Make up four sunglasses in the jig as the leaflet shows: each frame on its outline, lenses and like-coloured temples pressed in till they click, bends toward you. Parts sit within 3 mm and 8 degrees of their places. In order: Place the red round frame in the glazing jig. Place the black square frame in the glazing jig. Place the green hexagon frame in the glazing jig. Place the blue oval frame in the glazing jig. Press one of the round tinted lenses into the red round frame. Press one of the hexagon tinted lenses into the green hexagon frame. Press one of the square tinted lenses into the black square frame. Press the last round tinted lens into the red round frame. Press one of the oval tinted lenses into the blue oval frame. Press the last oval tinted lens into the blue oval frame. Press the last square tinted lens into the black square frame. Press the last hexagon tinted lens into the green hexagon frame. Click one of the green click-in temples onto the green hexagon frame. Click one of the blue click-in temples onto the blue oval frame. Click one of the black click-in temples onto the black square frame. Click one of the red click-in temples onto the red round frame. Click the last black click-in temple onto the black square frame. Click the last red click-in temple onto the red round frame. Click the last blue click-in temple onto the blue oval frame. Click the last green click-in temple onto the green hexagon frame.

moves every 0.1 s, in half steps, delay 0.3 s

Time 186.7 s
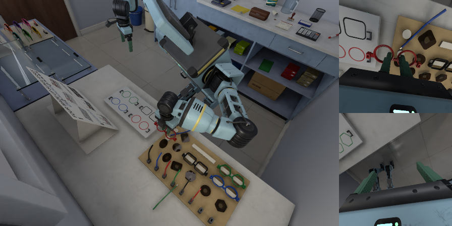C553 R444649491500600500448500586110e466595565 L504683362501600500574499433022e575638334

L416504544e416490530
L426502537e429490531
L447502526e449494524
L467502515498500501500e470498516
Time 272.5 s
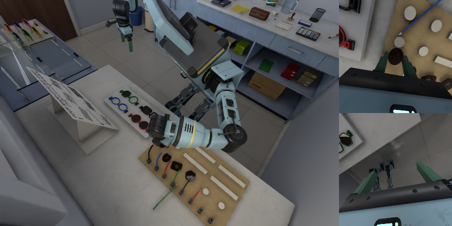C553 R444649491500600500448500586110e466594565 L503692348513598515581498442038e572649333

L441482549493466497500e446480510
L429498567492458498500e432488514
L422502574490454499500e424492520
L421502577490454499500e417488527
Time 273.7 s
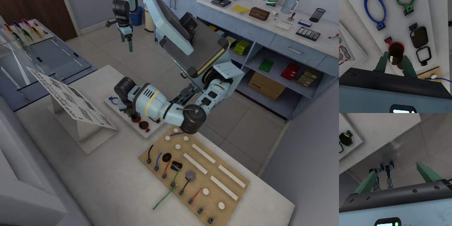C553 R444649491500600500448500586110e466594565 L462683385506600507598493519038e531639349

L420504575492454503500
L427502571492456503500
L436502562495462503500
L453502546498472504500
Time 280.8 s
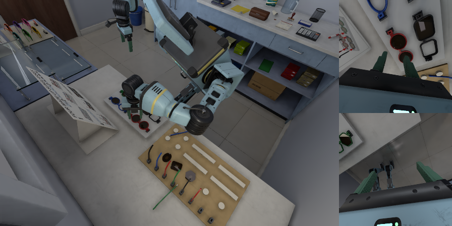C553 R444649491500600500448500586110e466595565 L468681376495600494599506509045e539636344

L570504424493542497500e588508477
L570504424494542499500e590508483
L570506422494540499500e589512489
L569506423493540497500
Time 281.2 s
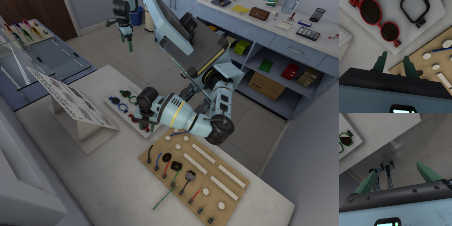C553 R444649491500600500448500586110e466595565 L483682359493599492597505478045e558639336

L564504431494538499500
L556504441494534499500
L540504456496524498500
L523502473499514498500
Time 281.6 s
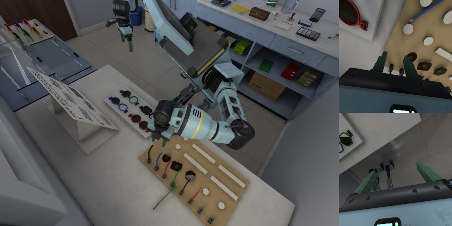C553 R444649491500600500448500586110e466595565 L499683342491599489586502449045e579642334

L509502489
L503500498
hold
hold
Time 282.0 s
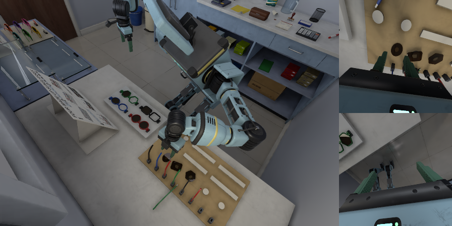C553 R444649491500600500448500586110e466595565 L508684332490599489574500433045e590644334

hold
L499518498501502497500
L496536498504502495500
L495542496504502495500
L497538495503502498500
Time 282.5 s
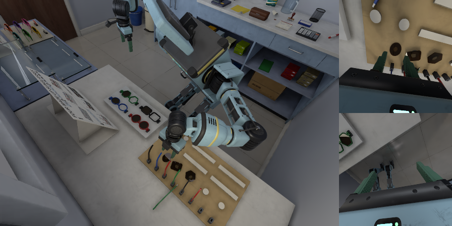C553 R444649491500600500448500586110e466595565 L509684331490599489574500433045e590644334

L498532497502500499500
L501524497
L499512498
L500504500
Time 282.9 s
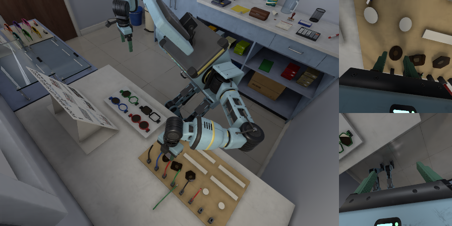C553 R444649491500600500448500586110e466595565 L508692331493599491573500432045e589646334

hold
L500500500500500500490
hold
hold
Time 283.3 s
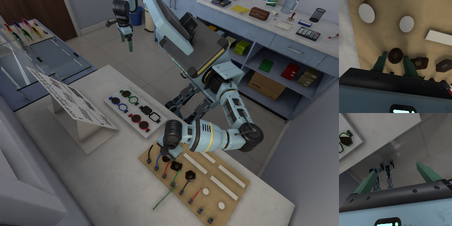C553 R444649491500600500448500586110e466595565 L508695330493599492573499432045e589647334

hold
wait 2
L501480502500500500505
L503460505e500480500
L499442510e496476501
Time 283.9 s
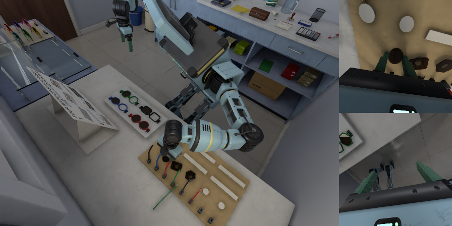C553 R444649491500600500448500586110e466595565 L508695330493599492573499432038e588647334

L494434516500496500500
L474456537502480499500
L451482559502462499500
L435498572502454499500
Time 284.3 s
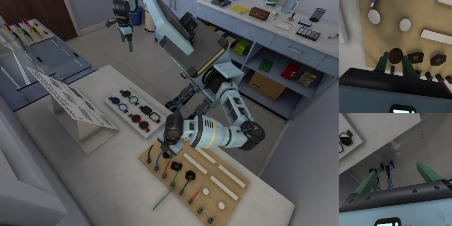C553 R444649491500600500448500586110e466595565 L508685332493599491573499432038e588644334

L430502578502450499500
L426502581503450501500e406484510
L426504581501450502500e406482517
L427504582501448502500e406486525
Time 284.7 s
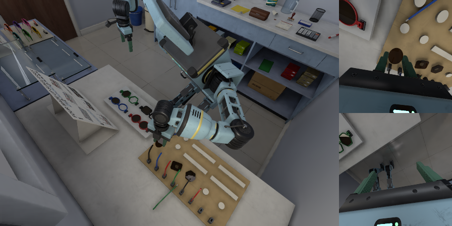C553 R444649491500600500448500586110e466595565 L496681345496600491590499456038e576641334

L427504582503448501500e403486531
L427504582500450500500
L426504581498450501500
L428504579498448501500
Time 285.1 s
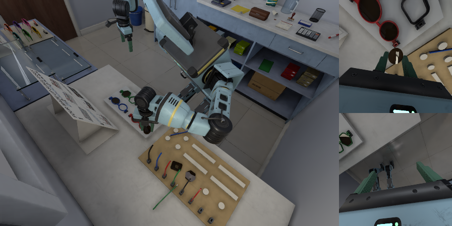C553 R444649491500600500448500586110e466594565 L480682363500600492600500494038e554638338

L429504581498448501500
L427504582498450501500
L428504579498452501500e419488573
L433504576498454501500e427494578
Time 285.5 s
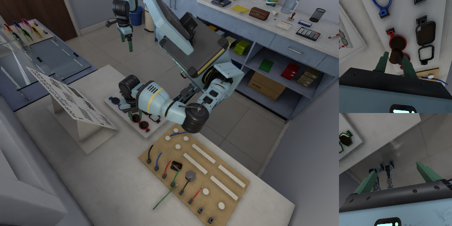C553 R444649491500600500448500586110e466594565 L464683381504600492595499532038e533636348

L439500567498458501500e439496574
L457500548498470501500e458496557
L474502529498482501500e476500536
L489504512500490500500
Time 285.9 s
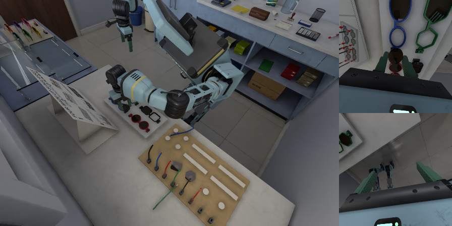C553 R444649491500600500448500586110e466595565 L449684399507599492577500564038e515635364

L498500504
L500498500501500502500
hold
hold
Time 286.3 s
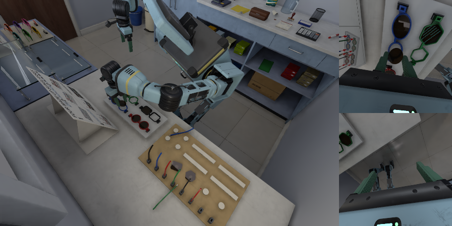C553 R444649491500600500448500586110e466594565 L444684404508599492568500574038e508634374

L499514498
L499526496499502498500
L499526496
L499522498
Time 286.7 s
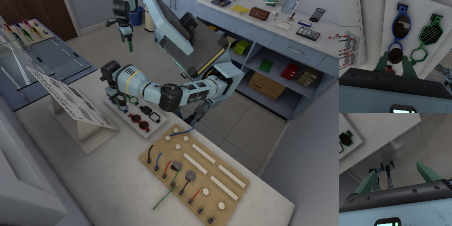C553 R444649491500600500448500586110e466594565 L444684405507599493568500573038e509634373

L500518500
L500516500
hold
hold
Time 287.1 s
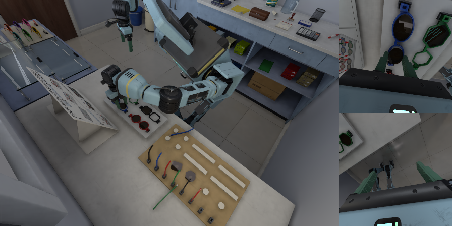C553 R444649491500600500448500586110e466594565 L444690404508599492569500573038e508637373

hold
L500500500500500500510
L500500500500500500506
hold
hold
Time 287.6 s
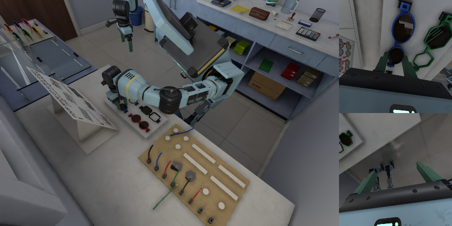C553 R444649491500600500448500586110e466594565 L444691404508599492569500573038e508638373

L500498500501500502500
L498494501508500509500
L495492503514500514500
L497494502512500511500
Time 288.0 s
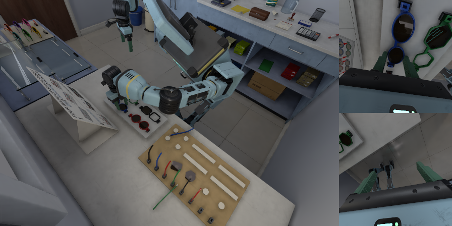C553 R444649491500600500448500586110e466594565 L444691404508599492569500573044e508638373

hold
hold
L499500503500500500495
hold
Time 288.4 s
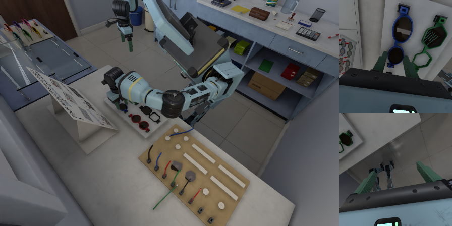C553 R444649491500600500448500586110e466594565 L443690404500600500569500573044e511639368

L500500500500500500495
L500500500500500500495
hold
L500500500500500500495
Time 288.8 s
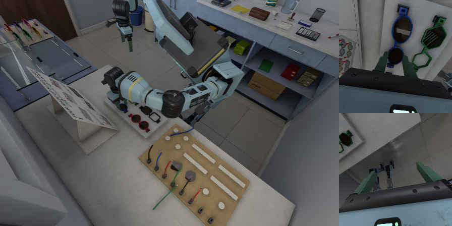C553 R444649491500600500448500586110e466594565 L443690405500600500569500573038e511639368

hold
L500500500500500500495
hold
L500500500500500500495
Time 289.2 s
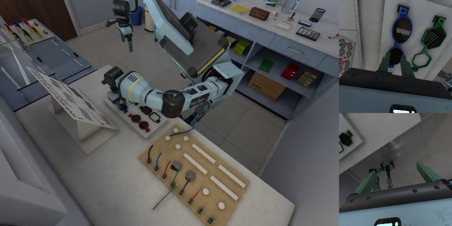C553 R444649491500600500448500586110e466594565 L443690405500600500569500573029e511639368

hold
L500500500500500500495
hold
hold
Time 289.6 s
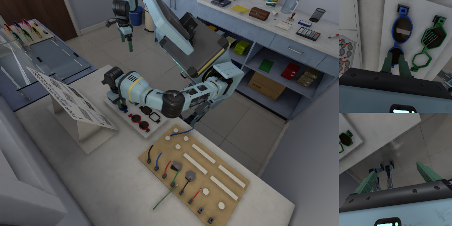C553 R444649491500600500448500586110e466594565 L443690405500600500569500573019e511639368

hold
L503506498
L504512495
L502510496
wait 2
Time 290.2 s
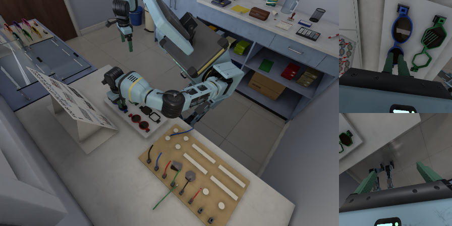C553 R444649491500600500448500586110e466594565 L443690405500600500569500573014e511639368

L500510500
L500518500
L500524500
L500530500
hold
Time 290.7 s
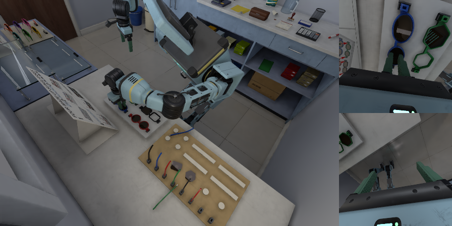C553 R444649491500600500448500586110e466594565 L444692404500600500569500573014e512640367

hold
L501508502
L503486501
L505450497
L512420489500504500540
